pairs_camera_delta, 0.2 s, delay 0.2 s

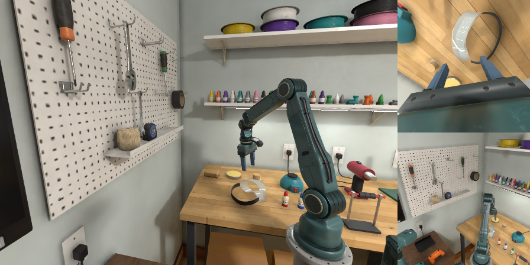R 260 173 956, 13 97 19, -71 22 -67, 74. Camera 509, 1 -98 -20

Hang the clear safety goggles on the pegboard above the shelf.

position x=+35 y=+49 z=-11 rotation rx=-5.9 ry=+22.5 rz=+1.3
